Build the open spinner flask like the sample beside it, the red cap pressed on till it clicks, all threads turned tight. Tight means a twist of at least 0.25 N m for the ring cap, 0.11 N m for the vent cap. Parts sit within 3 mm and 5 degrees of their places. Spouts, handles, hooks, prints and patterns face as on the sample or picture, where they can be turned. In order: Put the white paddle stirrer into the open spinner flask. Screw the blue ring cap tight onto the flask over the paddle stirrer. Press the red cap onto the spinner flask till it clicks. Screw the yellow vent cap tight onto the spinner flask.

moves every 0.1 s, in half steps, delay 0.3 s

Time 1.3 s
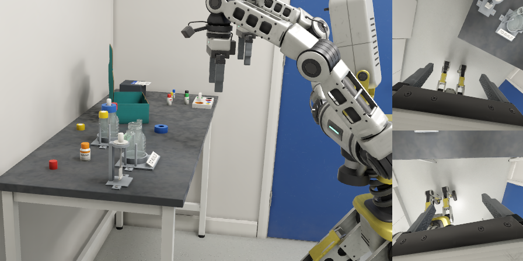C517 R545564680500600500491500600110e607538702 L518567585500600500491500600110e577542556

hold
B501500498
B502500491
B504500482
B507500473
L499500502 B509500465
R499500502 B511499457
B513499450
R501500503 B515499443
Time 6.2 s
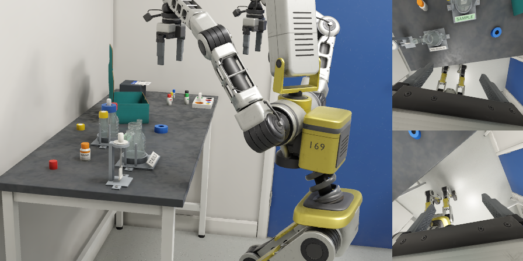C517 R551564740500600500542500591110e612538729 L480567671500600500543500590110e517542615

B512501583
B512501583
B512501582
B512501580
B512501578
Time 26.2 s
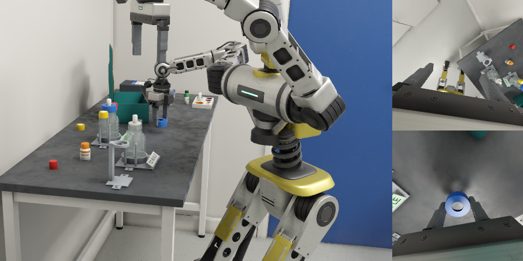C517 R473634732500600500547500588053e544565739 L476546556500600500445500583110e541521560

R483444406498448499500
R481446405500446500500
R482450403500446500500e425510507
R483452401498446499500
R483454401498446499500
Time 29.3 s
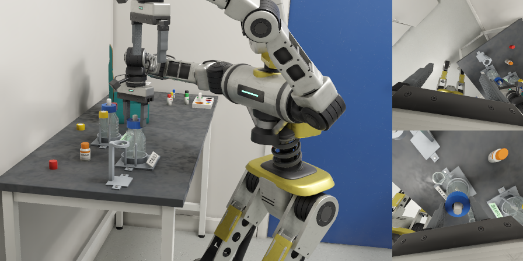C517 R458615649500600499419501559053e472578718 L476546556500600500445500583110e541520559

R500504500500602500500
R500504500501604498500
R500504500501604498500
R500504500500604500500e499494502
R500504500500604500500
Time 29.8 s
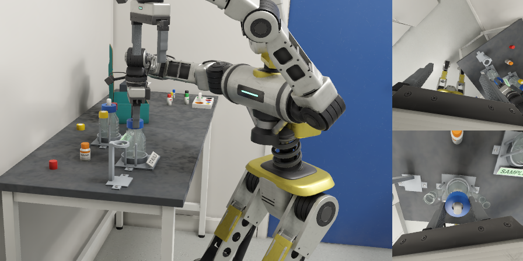C517 R458615649500600500499500600053e472578718 L476546556500600500445500583110e541520559

R500504500500604500500
R500504500500604500500
R500504500498604499500
R500504500498604499500
R500504500500604500500
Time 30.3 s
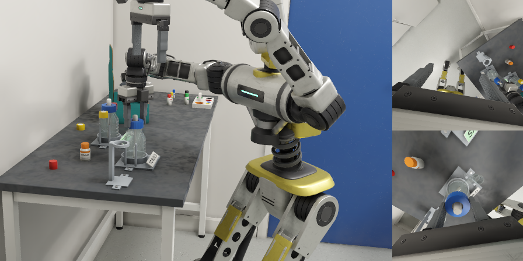C517 R458615649499600500582501557053e472578718 L476546556500600500445500583110e541520559

R500504500500604500500
R500504500500604500500
R500504500500604500500
R500504500498604499500e501494503
R500504500500604500500
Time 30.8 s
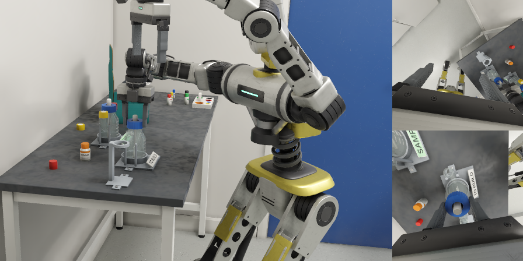C517 R458615649499600501594501465053e471578717 L476546556500600500445500583110e541520559

R500504500500604500500
R500504500498604499500
R500504500500604500500
R500504500500604500500
R500504500498604499500
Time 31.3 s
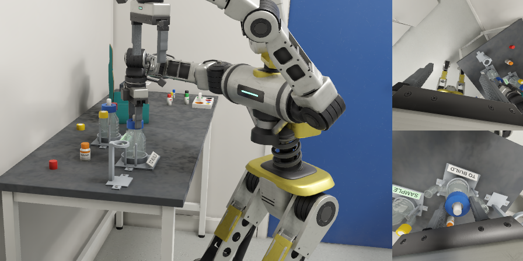C517 R458615649500600501523501403053e471578718 L476546556500600500445500583110e541520559

R500504500498604499500
R500504500500604500500
R500504500500600500500
R500504500498584499500
R500504500500564500511
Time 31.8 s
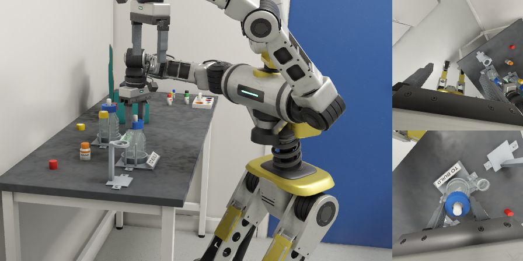C517 R458615649500600501433501426053e471578717 L476546556500600500445500583110e541520559

R498504499500536500500
hold
R500500500
hold
hold
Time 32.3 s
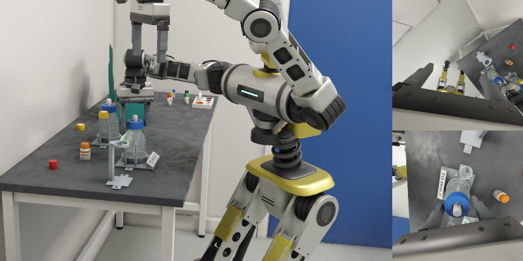C517 R458616649501600500406501465064e471578718 L476546556500600500445500583110e541520559

R500500500500474500500e501494503
R500500500500446500500 Le497502501
R500500500499422502500
R500500500500406500500
R500498500500398500500e497494501
R501500498500396500500
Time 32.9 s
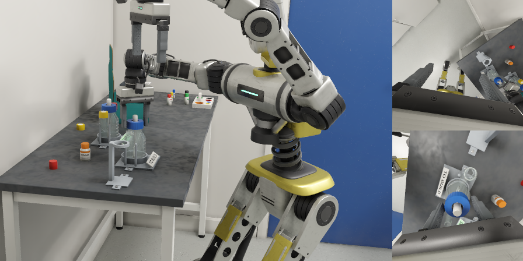C517 R458616649501600500419501441064e472578718 L476546556500600500445500583110e541521560

R500500500500396500500
R500500500500396500500
R500500500500396500500
R500500500500396500500
R500500500500398500500
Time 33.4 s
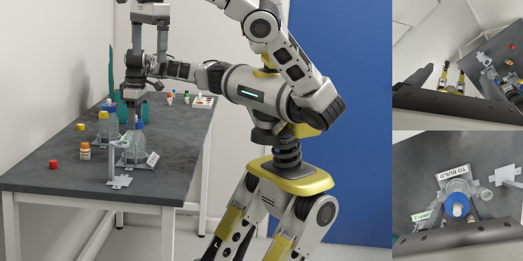C517 R458616649500600501503501400064e471578718 L476546556500600500445500583110e541521560

R500500500500398500500
R500500500500396500500
R500500500500396500500
R500498500500396500500
R500498500500396500500e500494504
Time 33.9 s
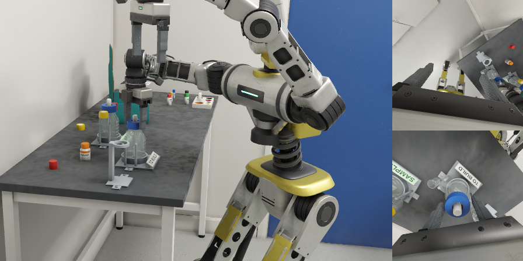C517 R458616649500600501584500446064e471578717 L476546556500600500445500583110e541521560

R500500500500396500500
R500500500500398500500
R500500500500398500500
R500500500500400500500
R500500500500416500500
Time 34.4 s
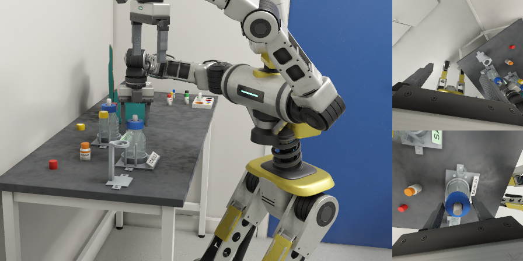C517 R458616649499600500591500541064e472578718 L476546556500600500445500583110e541521560

R500500500500438500460
R500500500500466500460
R500500500500494500460
R500500500500526500490
R500500500500552500490
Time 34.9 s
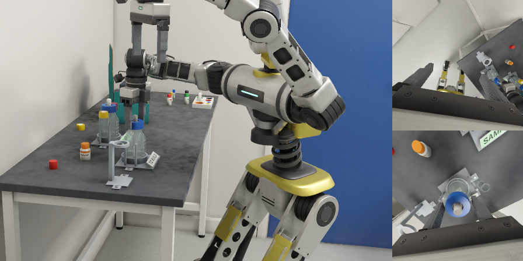C517 R458616649499600500539500592053e472578718 L476546556500600500445500583110e541521560

R500500500501576498490
R500500500501594498500
R500500500500602500500
R500500500500604500500
R500500500498604499500e500492504
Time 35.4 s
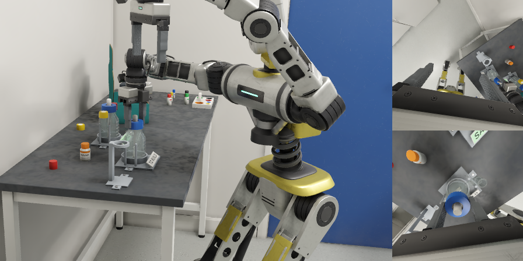C517 R458616649500600500574500567053e471578717 L476546556500600500445500583110e541521560

R500500500498604499500
R500500500500604500500
R500502500500604500500
R500500500500604500500
R500500500500604500500
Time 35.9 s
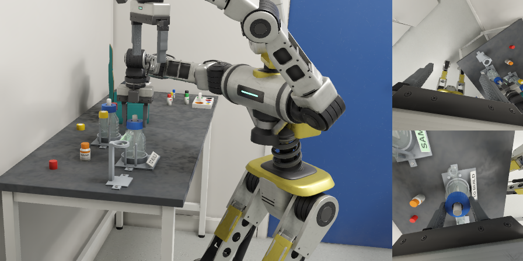C517 R458616649500600500597500476053e471578718 L476546556500600500445500583110e541521560

R500500500500604500500
R500500500500604500500
R500500500500604500500
R500500500500604500500
R500500500499604502500
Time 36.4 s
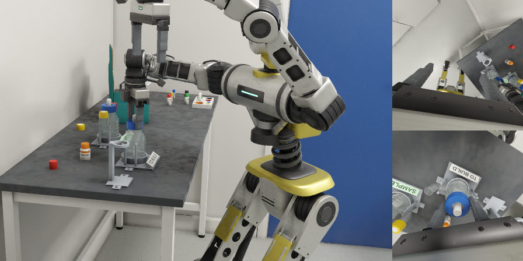C517 R458616649500600501534501406053e471578717 L476546556500600500445500583110e541521560

R500500500499604502500
R500502500500604500500e500492504
R500502500498600499500
R500500500500584500500
R500500500500562500512
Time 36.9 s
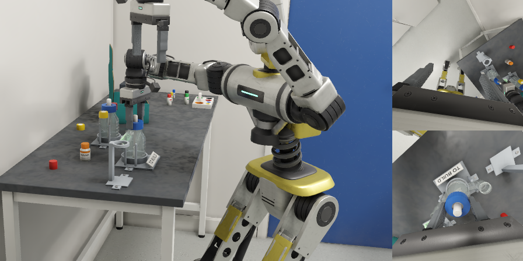C517 R458616649500600500440500420053e472577718 L476546556500600500445500583110e541520560

R500500500500534500500
hold
hold
hold
hold
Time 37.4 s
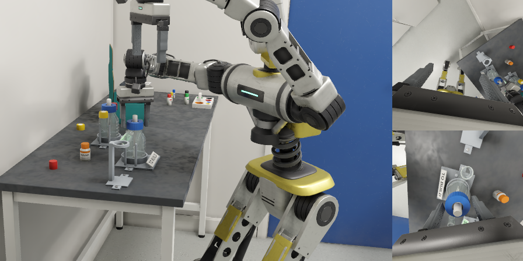C517 R458616649500600500406501466065e472577718 L476546556500600500445500583110e541520559

R500500500500474500500
R500500500500446500500
R500500500500422500500
R500500500500404500500
R500500500500398500500
R500500500500396500500
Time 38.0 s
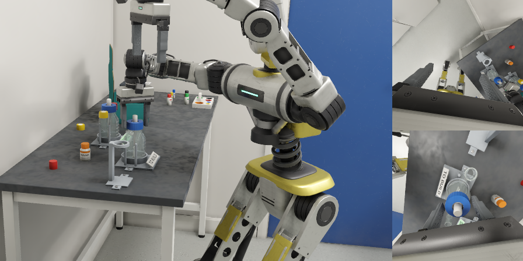C517 R458616649500600500419501441065e472577718 L476546556500600500445500583110e541520559

R500500500500396500500
R500500500500396500500
R500500500500396500500
R500500500500398500500
R500500500498398499500
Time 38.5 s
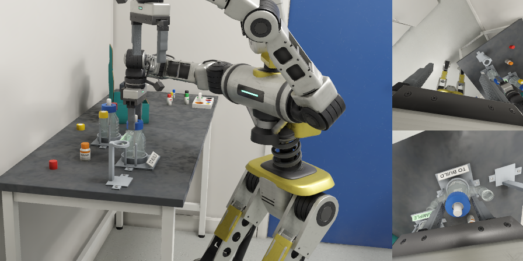C517 R458616649500600501503501400065e471578718 L476546556500600500445500583110e541520559

R500500500500396500500e501494503
R500500500500396500500 Le497504501
R500500500500396500500
R500500500500396500500
R500500500500396500500
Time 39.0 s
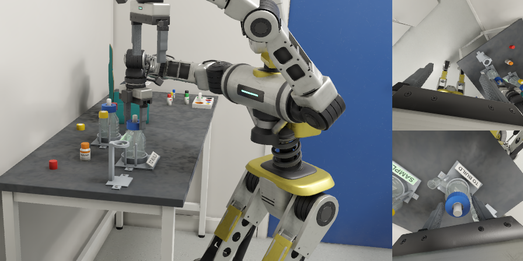C517 R458616649500600501585500447065e472578718 L476546556500600500445500583110e541520559

R500500500500398500500e500494504
R500500500500398500500
R500500500500396500500
R500500500500400500500
R500500500500416500500
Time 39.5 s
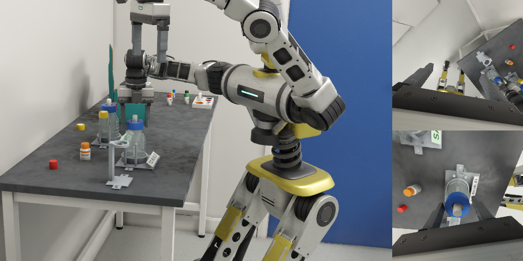C517 R458616649500600500592500540065e472578718 L476546556500600500445500583110e541521560

R500500500500438500460
R500500500500466500460
R500500500500494500460
R500500500500524500490
R500500500500550500490
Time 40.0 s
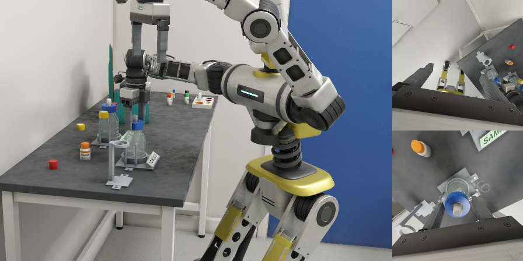C517 R458616649500600500539500592052e472578718 L476546556500600500445500583110e541521560

R498500499500574500490
R500500500500592500500
R500502500500598500500
R500502500500600500500
R500502500500600500500
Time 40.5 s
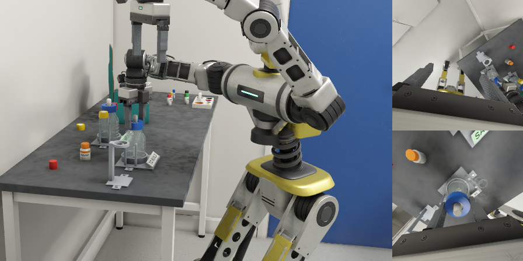C517 R458616649500600500573500568052e472578718 L476546556500600500445500583110e541521560

R500502500500600500500
R500502500500600500500e498492504
R500502500500600500500
R500502500500600500500
R500502500500600500500
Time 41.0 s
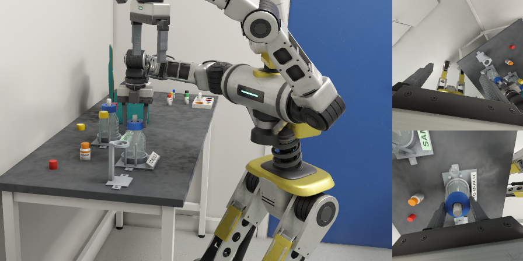C517 R458616649500600501598500481052e472578718 L476546556500600500445500583110e541521560

R500502500500600500500
R500502500500600500500
R500502500500600500500
R500502500500600500500
R500502500500600500500
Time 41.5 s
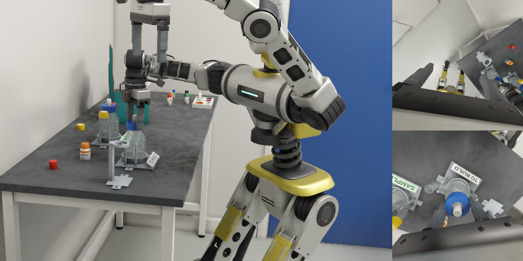C517 R458616649500600501542500409052e472578718 L476546556500600500445500583110e541521560

R500502500500598500500
R500502500500592500500
R500500500500584500500
R500500500500574500500
R500500500500568500500
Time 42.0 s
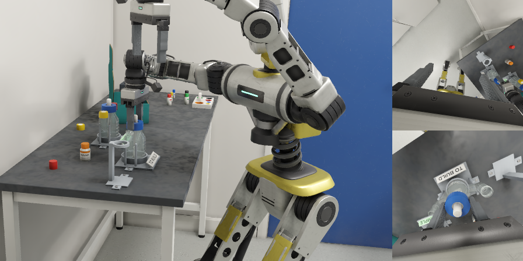C517 R458616649501600500452500412052e472578718 L476546556500600500445500583110e541521560

R498500499500560500500
R499500502500546500490
R500500500500534500490
R500500500500524500490
R500500500500514500500
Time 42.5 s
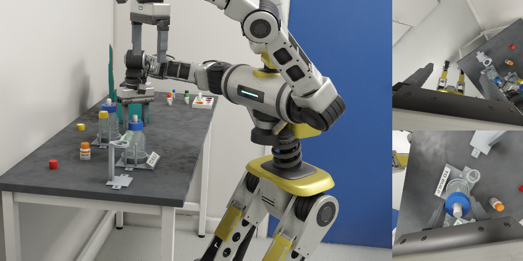C517 R458616649500600500412500453054e472578718 L476546556500600500445500583110e541521560

hold
hold
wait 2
R499500502500506500513
hold
hold
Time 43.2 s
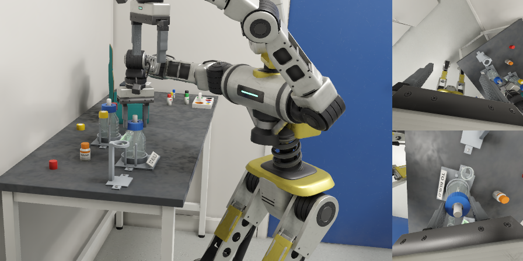C517 R458616649500600500407500463052e472578718 L476546556500600500445500583110e541521560

hold
hold
hold
R501480498
R500458500e491488491
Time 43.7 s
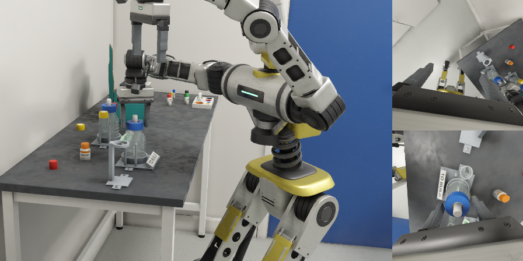C517 R458616649500600500406500466065e472578718 L476546556500600500445500583110e541521560

R496440498500496500500e485486486
R488434494500486500483e481488475
R458452485500458500500e471494465
R430478475500430500500e468498457 Le496506503
R413504469500412500500e470500453
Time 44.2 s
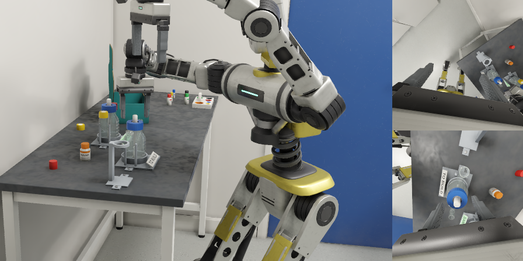C517 R457604648500600500408500462064e469576715 L476546556500600500445500583110e542520559

R405522467500402500500e473498452
R401534465501400503500e473502452
R403544466500402504500
R405552465499404502500
R406556468499406502500
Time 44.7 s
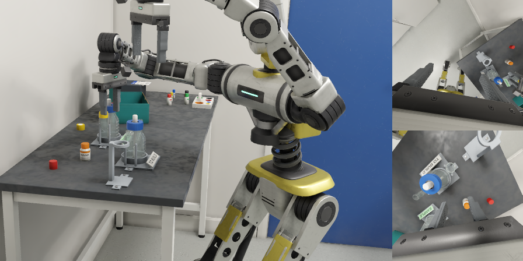C517 R434605640501600500464501407048e461575702 L476546556500600500445500583110e541521560

R410562470499410502500
R414566470501414503500
R420572473501420503500
R429576477499428502500
R448570483498448504500
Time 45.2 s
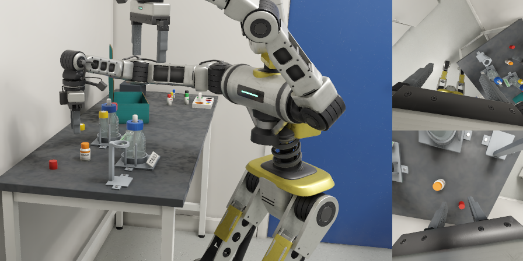C517 R409621632501600500548500412048e454580686 L476546556500600500445500583110e541521560

R469556491500468504500
R484538496501484503500
R495520497
R498510499
hold
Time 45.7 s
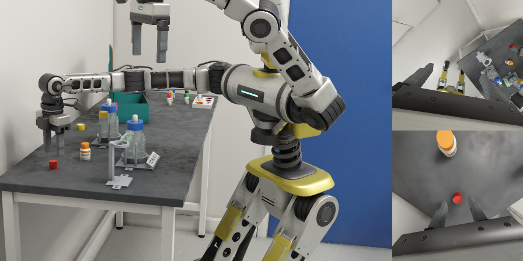C517 R397636627500600500580500440048e453584673 L476546556500600500445500583110e541521560

hold
hold
hold
R500512500
R499524497
R499530497
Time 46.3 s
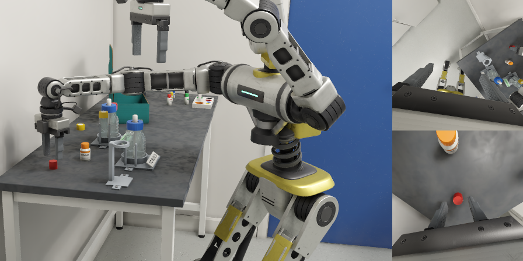C517 R397638627500600500580500440048e453585673 L476546556500600500445500583110e541521560

R500528500
R500524500
R500516500
hold
hold
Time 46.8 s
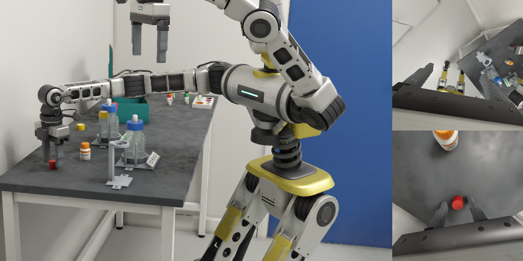C517 R397644627500600500580500440048e453587672 L476546556500600500445500583110e541521560

R500500500500500500460
R500500500500500500460
R500502500500500500460
hold
hold
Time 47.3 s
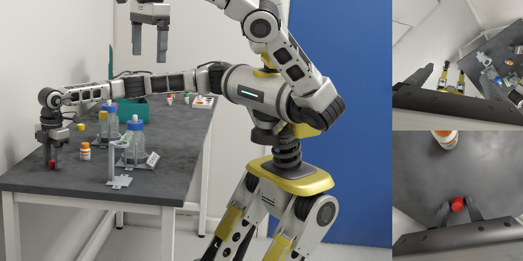C517 R397645627500600500580500440024e453588672 L476546556500600500445500583110e541521560

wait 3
R502482501
R508460506500496500500
R528440516498486499500
R546432528498478499500
R559430539500472500500
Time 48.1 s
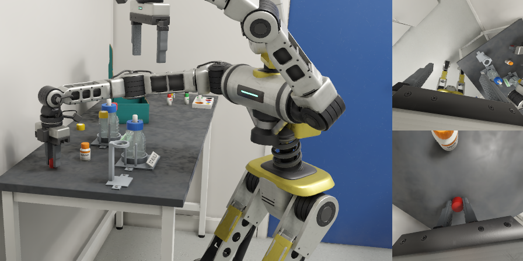C517 R398641628500600501581501441024e453586674 L476546556500600500445500583110e541521560

R568430543500468500500
R574434544501464498500
R577438546501464498500
R577442548501464498500
R578444549501462498500
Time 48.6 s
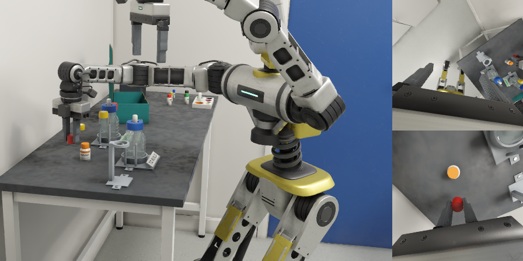C517 R414623638499600500594501465024e457580695 L476546556500600500445500583110e541521560

R580448550501460498500
R582450551499460497500
R584454552499460497500
R584458552501460498500
R584466552501460498500
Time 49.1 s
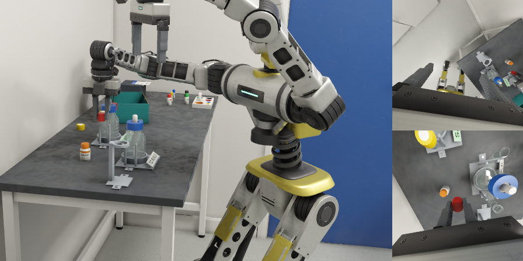C517 R436608651499600500600501500024e467576712 L476546556500600500445500583110e541521560

R582478551501460498500
R564498542501468498500
R543514526501480498500
R520518513499490497500
R507514504498496499500
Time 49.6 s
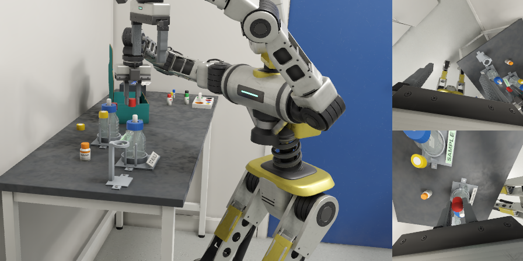C517 R457601664499600500594501535024e481574727 L476546556500600500445500583110e541521560

hold
hold
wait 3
R502518501502500501500
R504534502503500499500
R504540502
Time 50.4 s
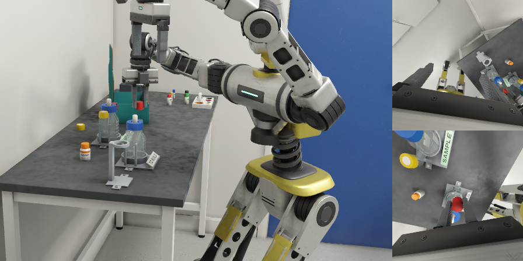C517 R460604666500600500592500539024e485574729 L476546556500600500445500583110e541521560

R500540500
R500532500
R500520500
R500510500
R500504500
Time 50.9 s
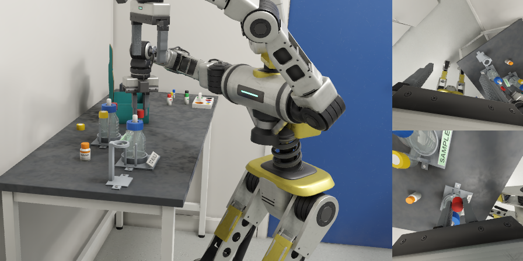C517 R460613666501600501592499539024e488574731 L476546556500600500445500583110e541521560

hold
hold
R500508500
R500514500
R501516503
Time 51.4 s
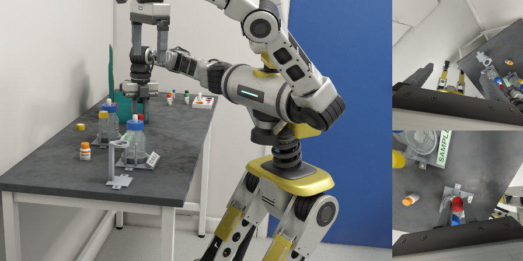C517 R460615666500600501592499539024e488574731 L476546556500600500445500583110e541521560

R499516502
R500514500
R499512497
R500514496
R500518496
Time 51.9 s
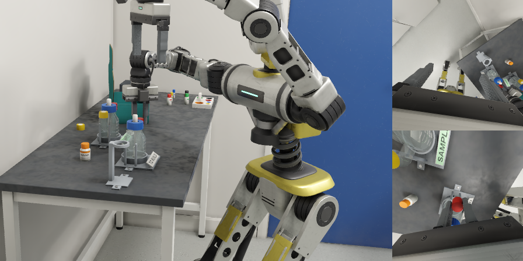C517 R460619666500600501592499539024e489573732 L476546556500600500445500583110e541521560

R500520496
R498522495
hold
hold
R500514496
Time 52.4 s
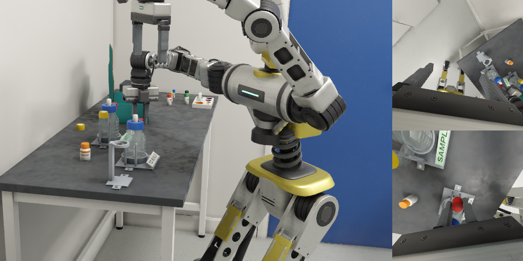C517 R460619666500600501592500539024e488573731 L476546556500600500445500583110e541520560

R501508498
R500504500
R500500500500498500516
hold
hold
hold
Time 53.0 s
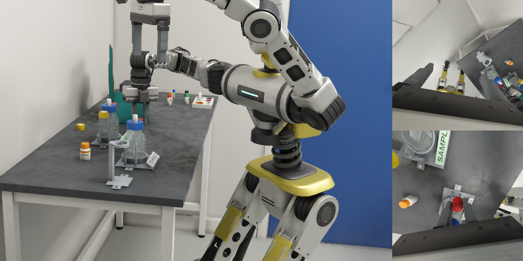C517 R460619666500600501592500539024e489574731 L476546556500600500445500583110e541521560

hold
hold
R500480500
R499460502
R490452511
R476452526504502502514
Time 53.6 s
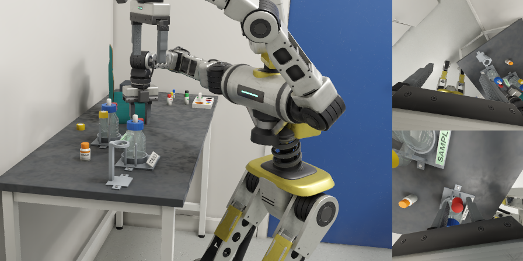C517 R460617666500600501592500540040e488574731 L476546556500600500445500583110e541521560

R457458545505500503500e501504503
R441464562507500504500e504504505
R432474573509500505500e504502505
R430482576509500505500e504500502
R429488578509500505500
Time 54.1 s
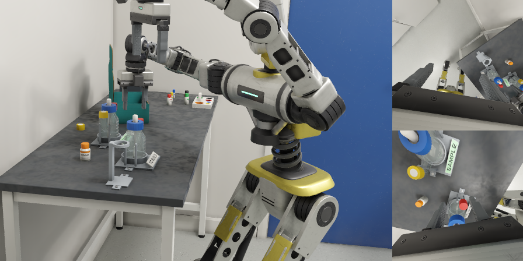C517 R451605675498600504592500539054e488574731 L476546556500600500445500583110e541521560

R426492579511500505500
R426498579512500504500
R427504577512500504500
R427510577511500505500
R427514577510500507500
